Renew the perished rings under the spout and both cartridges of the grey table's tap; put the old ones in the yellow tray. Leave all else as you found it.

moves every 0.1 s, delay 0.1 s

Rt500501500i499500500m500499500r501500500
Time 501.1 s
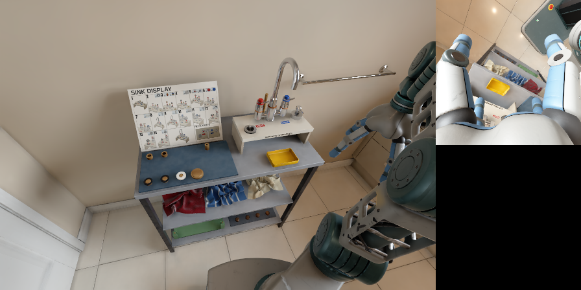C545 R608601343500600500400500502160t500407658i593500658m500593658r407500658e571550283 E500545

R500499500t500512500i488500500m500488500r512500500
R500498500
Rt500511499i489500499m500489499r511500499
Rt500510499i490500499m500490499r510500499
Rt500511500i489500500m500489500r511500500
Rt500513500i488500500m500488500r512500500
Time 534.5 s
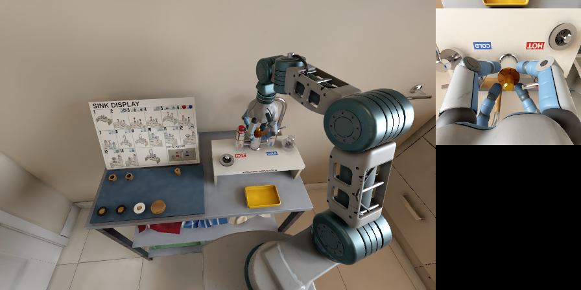C550 R538633378500600500424500565044t500469658i532500657m500532657r468500657e563556312 E495550

Rt500505500i495500500m500495500r504500500
Rt500500499i501500500m500501500r504500500
Rt500503499i496500499m500497499r502500499
Rt500506497i491500496m500491496r507500497
Rt500508497i488500495m500489496r509500496
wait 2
R500490500i490500496
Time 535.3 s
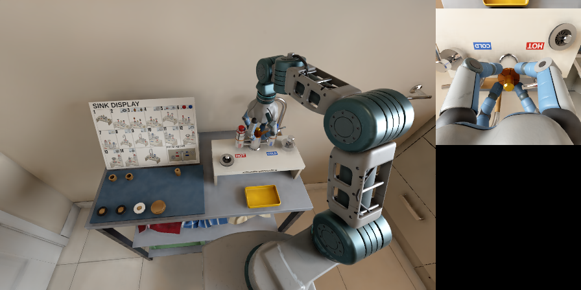C550 R538633378500600500424500565038t500472657i529500657m500530657r472500657e563556312 E495550

R500479500
R500470500
R500467498500501500500t500507498i489500496m500489496r509500497
R500474489500507500500i488500496m500487495r511500496
R501484481500514500500t500508497i486500495m500486494r512500495
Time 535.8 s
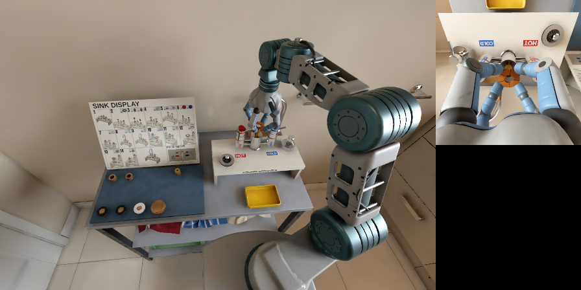C550 R538622378500600500425500566037t500473657i528500657m500529657r472500657e563554310 E495550

R501494475500518500500
R500501474499519500500
R500509476499519500500
R501514479499518500500
R501517480500518500500
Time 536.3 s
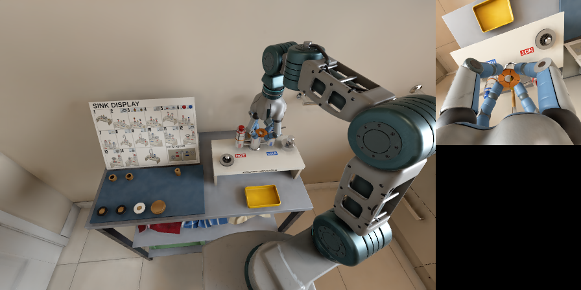C550 R538619366500600500448500586037t500473657i528500657m500529657r472500656e566551300 E495550

R500517480500519500500
R500517480500519500500
R501517480499519500500
R501518480499519501500
R500518480500518501500
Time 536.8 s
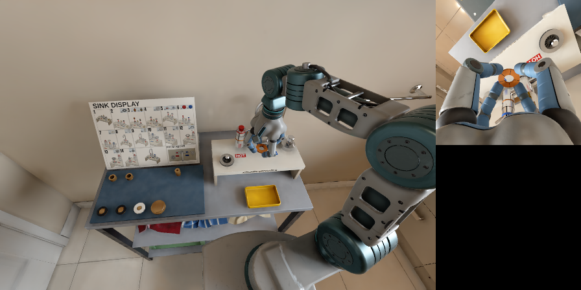C550 R539630355501600500484500599037t500473657i528500657m500529657r472500656e569550292 E495550

R500517480500518500500e501501486
R500517481500519500500
R500518480500519500500
R501518481500518501500
R501518482500519501500
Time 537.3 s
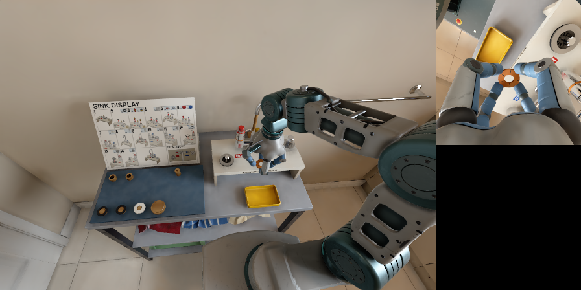C550 R538640344501600500518500598037t500473657i528500657m500529657r472500656e570550285 E495550

R501518481500519500500
R500520482500519500500
R500520483500518500500
R501521484500518501500
R500522486500518501500i486501494m501486494r512501495
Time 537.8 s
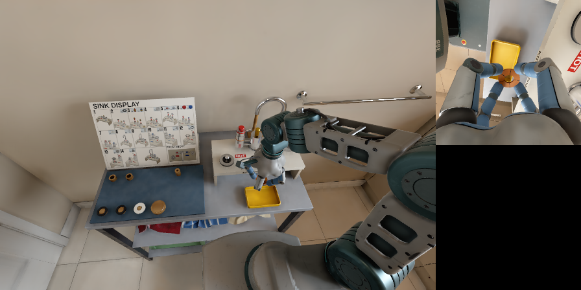C550 R539650335501600500551499586037t500473657i528500657m500529657r472500656e570550280 E495550

R500523488499514500500i486501494m501486494r512501495
R500524491500508500500i486501494m501486494r512501495
R500522494i486501494m501486494r512501495
R501516497500501500500i486502494m501486494r512502495
R500509499i486502494m501486494r512502495
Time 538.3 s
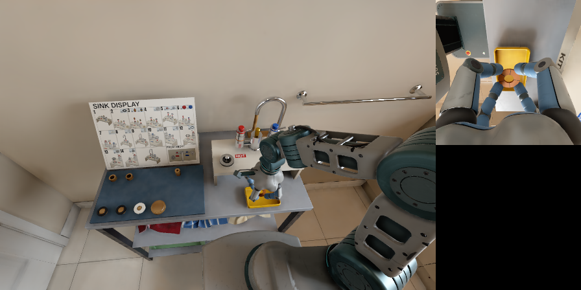C550 R539662330501600500565500576037t500473657i528500657m500529657r472500656e568551282 E495550

R500503500t500504499i490502497m501490497r507502498
Ri490502497m501490497r507502498
Ri490502496m501489496r507502497
R500501500i490502496m501489496r508502497
R499508502t500505498i490502496m501489496r508502497
R498516504i490502496m501489496r508502497
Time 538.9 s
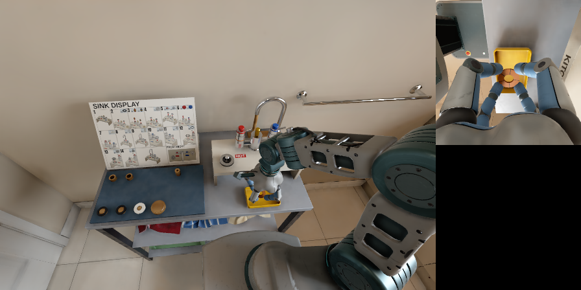C550 R539663330500600500565500576038t500473657i528500657m500529657r472500657e567551283 E495550

R498521505i490502496m501489496r508502497
R498522504i490502496m501489496r508502497
R499519502t500506498i489502495m501488495r510502496
R499515501t500505498i491501496m501490496r508501497
R500508500t500502499i497500499m500497499r503500499
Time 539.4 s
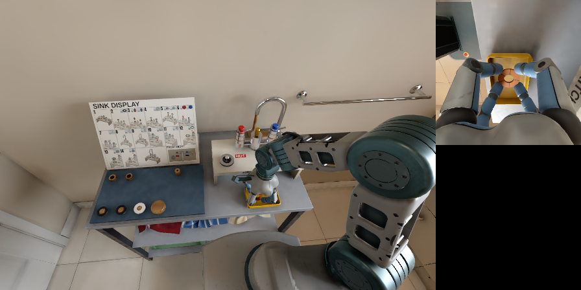C550 R538673331501600500565500576037t500473657i528500657m500529657r472500657e563554291 E495550

R500503500t500499500i501500500m500501500r499500500
Rt500497500i503500500m500503500r496500500
Rt500497500r497500500
hold
Rt500498500i501500500m500499500
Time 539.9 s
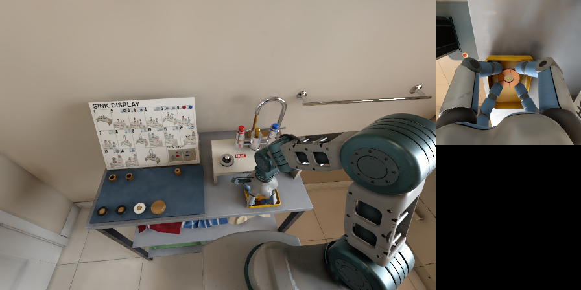C550 R538676332501600500565500576042t500471657i530500657m500532657r470500657e562555293 E495550

Rm500499500
Rm500500501
Rt500499500m500501500
hold
R500498500i501500500
R500490499
R500480499
R500471498
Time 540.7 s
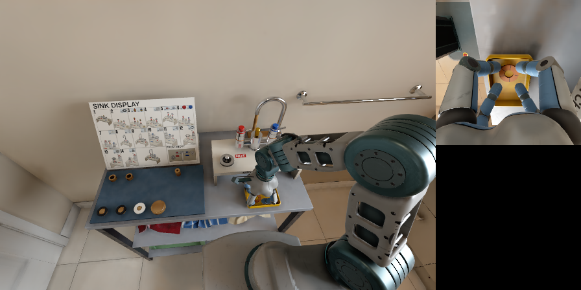C550 R538673331500600500565500576046t500468657i532500657m500532657r468500657e562554291 E495550

R500465499t500494500i506500500m500506500r494500500
R498458504
R496454511
R492454521m500502500
R490456528
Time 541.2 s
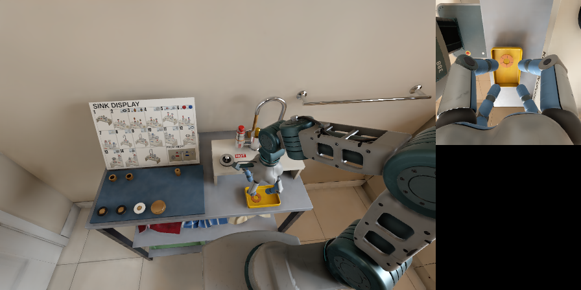C550 R537652334500600500565500576057t500462657i538500657m500538657r463500657e569550282 E495550

R488458533
R488459535
R487459536500500500500
R487459536
R487461537
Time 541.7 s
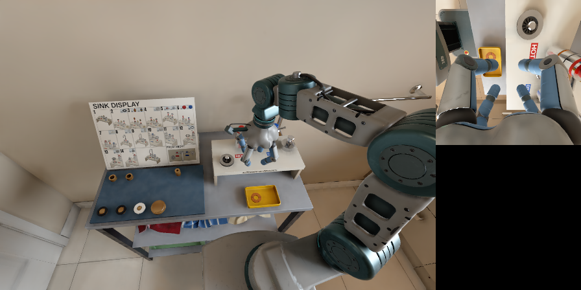C550 R531629351500600500565500576057t500462657i538500657m500538657r462500657e568550289 E495550

R486466539
R485476540
R486487539
R488498535e483511532
R490507528e486511525
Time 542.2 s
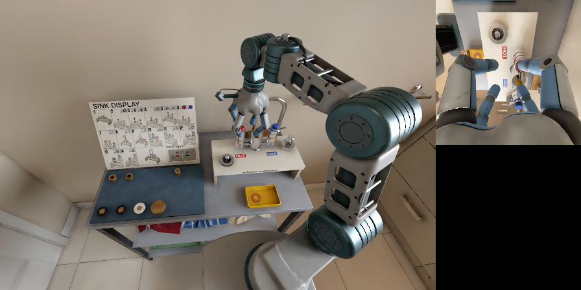C550 R524616371500600500565500576057t500462657i538500657m500538657r462500657e560552306 E495550

R494512516e492508514
R497514507
R499509502
hold
hold
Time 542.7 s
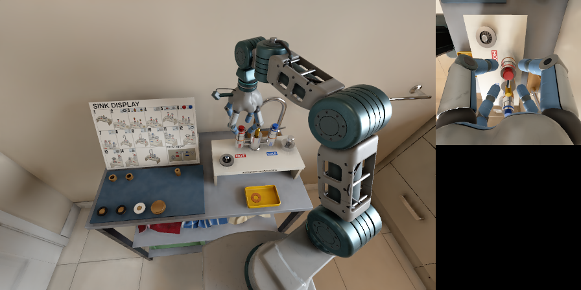C550 R522621377500600500565500576057t500462657i538500657m500538657r462500657e556556314 E495550

hold
R500509500
R500518500
R500524500
R501524499
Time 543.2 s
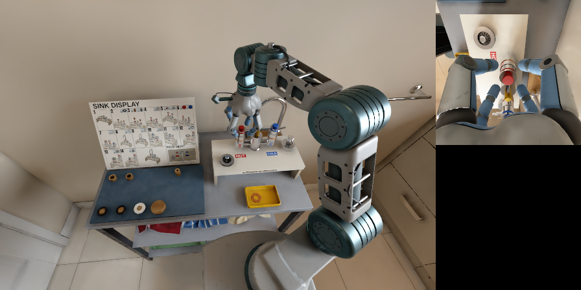C550 R522626377500600500565500576057t500462657i538500657m500538657r462500657e556556314 E495550

R500521499
R500515500
R500508500
hold
hold
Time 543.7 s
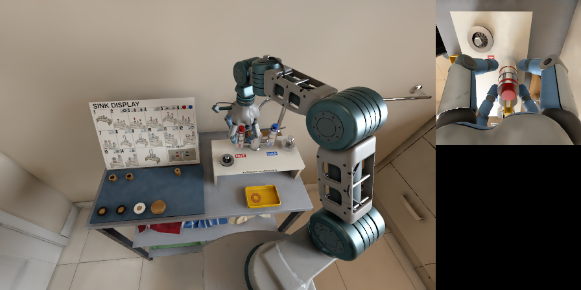C550 R522634377500600500565500576057t500462657i538500657m500538657r462500657e556558315 E495550

Rt500504500i495500500m500495500r504500500
hold
Rt500504500
Rt500504500i495500500m500495500r504500500
Rt500504500i495500500m500495500r504500500
Rt500504500
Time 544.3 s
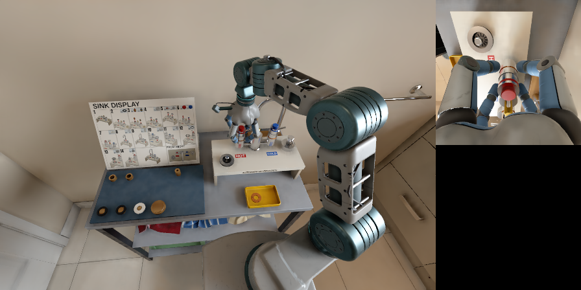C550 R522634377500600500565500576049t500466657i534500657m500533657r466500657e556558315 E495550

Rt500504500i495500500m500495500r504500500
Rt500504500i496500500m500495500r504500500
Rt500504500i496500500
Rt500504500i495500500m500495500r504500500
Rt500505500i500500501m500499500r504500500
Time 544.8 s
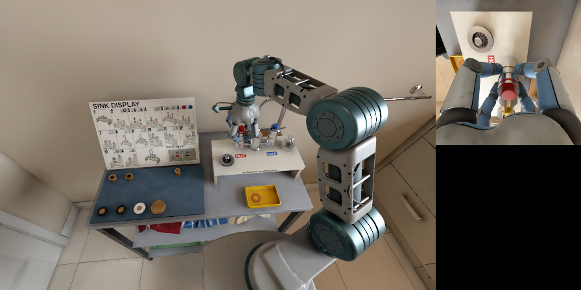C550 R522634377500600500565500576034t500473657i526500658m500526658r473500657e556558315 E495550

Rt500499500i501500500
Rt500505497i491500496m500491496r507500497
Rt500516492i474500487m500475487r522500489
Rt500522489i467500481m500467481r529500483
Rt500520490i469500482m500469482
hold
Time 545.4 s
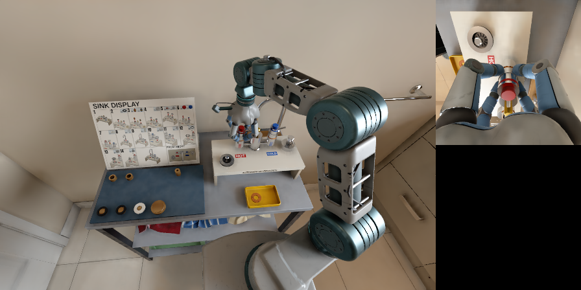C550 R522634377500600500565500576029t500475656i524500657m500524657r476500656e556558314 E495550

hold
R500499500
R500497500
R500496500
R500495500t500521490i468500481m500468481r530500483
R500493500t500523487i464500477m500464477r533500479
R500492500t500526486i461500474m500461474r537500476
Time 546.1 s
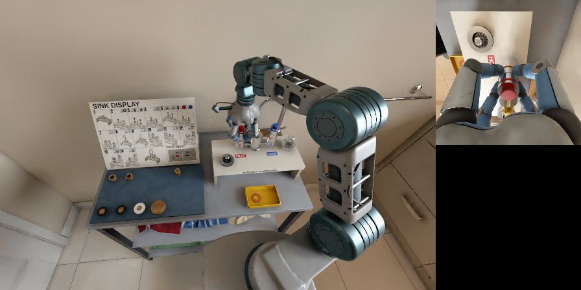C550 R522634377500600500565500576029t500476656i524500657m500524657r476500656e556557314 E495550

R500494499t500525487i462500475m500462475r536500477
R500496500t500519491i469500482m500469482r528500484
R500494500t500521489i466500479m500466479r531500481
R500493500t500524487i462500475m500462475r535500477
R500491500t500527485i459500472m500459472r538500474
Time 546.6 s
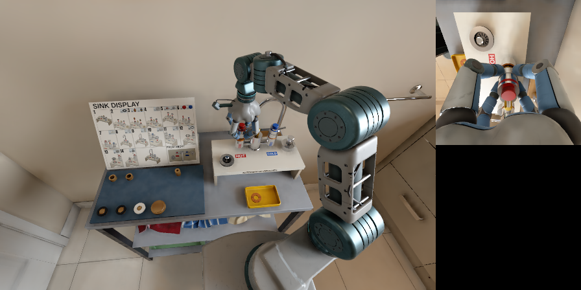C550 R522631377500600500565500576029t500476656i524500657m500524657r476500656e556557314 E495550

R500490500
R500489500
R500489500
R500489500
R500491500
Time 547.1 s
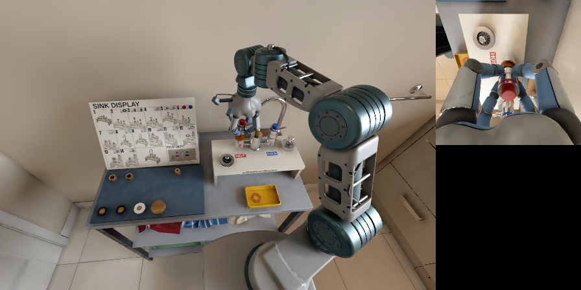C550 R522625377500600500565500576029t500476656i524500657m500524657r476500656e557556314 E495550

R500495500
hold
hold
R493495500
R485492501
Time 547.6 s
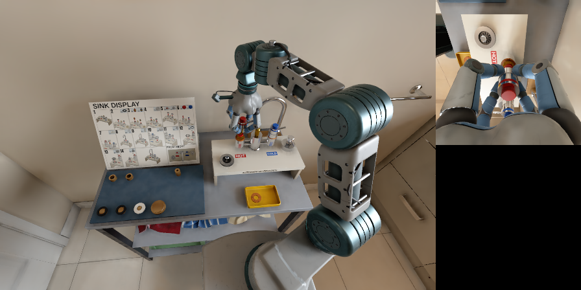C550 R522623377500600500565500576029t500476656i524500657m500524657r476500656e557556314 E495550

R477493502
R473499502
R471511502
R471523502e484511511
R476533502
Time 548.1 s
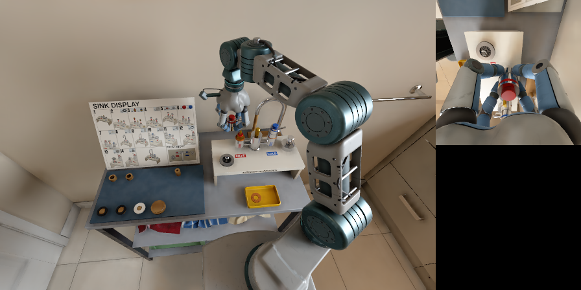C550 R510622378500600500565500576029t500476656i524500657m500524657r476500656e550557318 E495550

R483538501
R490538501
R495535500
R499529500
R500523500
